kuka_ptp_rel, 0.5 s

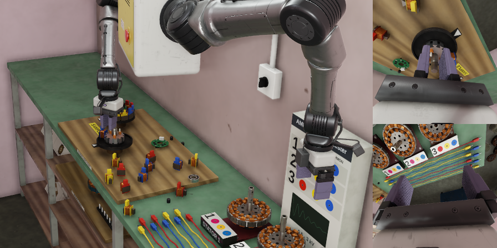R joints -43 121 -12 126 72 -30 56, 301 -446 1135, 0 0 -100, 0 -100 0, 94. L joints -42 73 -64 121 -25 -47 150, -92 374 951, 0 0 -100, -77 64 0, 21. Torso joints 619. Base. Camera -350 -1648 1893, 24 88 -42, 97 -24 4

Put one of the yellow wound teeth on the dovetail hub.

R: PTP_REL {A1 -0.05, A2 -0.02, A3 0.08, A4 0.06, A5 -0.07, A6 -0.04, A7 0.10}
L: PTP_REL {A1 5.01, A2 -12.80, A3 0.26, A4 -6.30, A5 5.70, A6 -3.52, A7 -5.17}
L: GRIP(22.4)
